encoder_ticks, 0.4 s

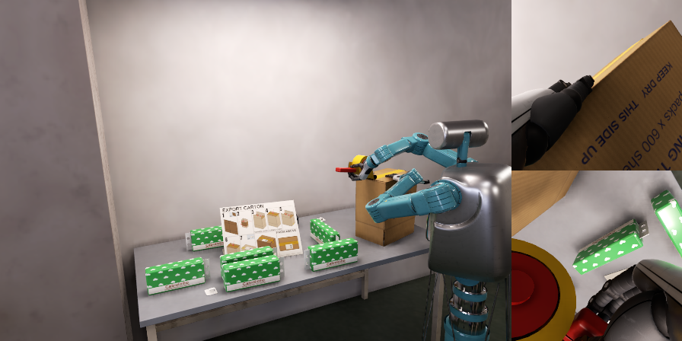R joints 123 4 -97 92 62 -85 -72, 578 11 1208, 98 -20 -1, 3 19 -98, 18, tips 17 30 125, 24 63 126, 7 63 126. L joints 72 -8 -73 105 11 -81 64, 434 -210 1071, 34 -34 -88, -75 46 -47, 30, tips 56 -104 74, 27 -143 94, 5 -154 101. Torso joints 305. Base. Camera -392 1567 1607, 73 -66 -21, -68 -73 -5
3449,2090,939,3097,2758,1077,1226,18,17,30,125,24,63,126,7,63,126,2866,1961,1215,3243,2173,1122,2779,30,56,-104,74,27,-143,94,5,-154,101,305,0,0,2048

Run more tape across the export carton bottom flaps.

3428,2011,896,3030,2760,1022,1141,3,17,36,123,23,57,124,6,60,123,2865,1958,1220,3230,2196,1117,2773,16,56,-104,74,27,-144,97,4,-140,115,305,0,0,2048
